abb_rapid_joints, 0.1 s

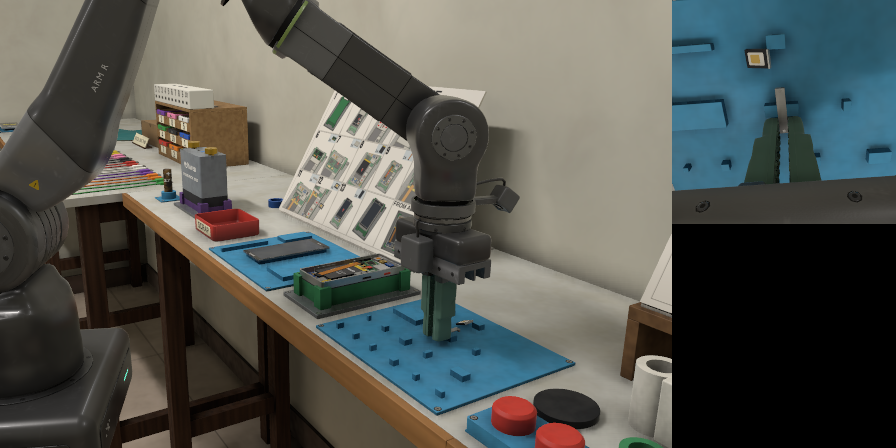R joints 5 39 85 0 56 -28, 556 -108 18, 0 0 -100, 40 -91 0, 7. Torso joints 345. Camera 340 -779 333, 14 95 -27, 99 -14 0
MoveAbsJ [4.8,39.3,85.2,-0.3,55.6,-28.5], vmax, fine, tool0;
g_MoveTo 6.6;
Set_torso [345.4];

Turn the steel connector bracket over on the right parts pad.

MoveAbsJ [4.8,38.7,84.9,-0.3,56.5,-28.5], vmax, fine, tool0;
g_MoveTo 6.8;
